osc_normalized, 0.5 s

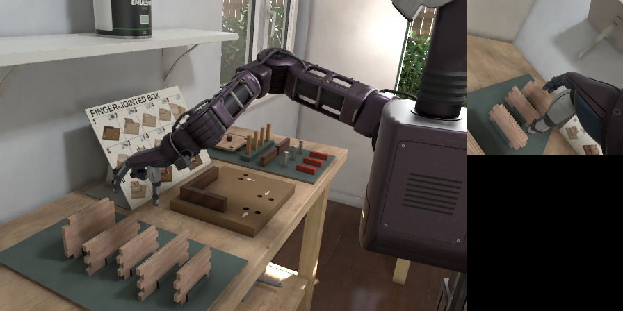R 558 34 180, 23 7 -97, 96 16 24, 71, tips 13 -3 105, 20 79 106, 5 82 105, -9 33 56, -18 33 51. Base. Camera 149 628 549, 30 -88 -37, -94 -34 5

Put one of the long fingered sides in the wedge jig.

[0.295, -0.011, -0.305, 0.180, 0.277, -0.341, 0.20, 0.001, 0.093, 0.002, 0.000, -0.070, -0.001, 0.000, -0.089, 0.000, 0.000, 0.000, 0.000, 0.000, 0.000, 0.000, 0.000, 0.000, 0.000]
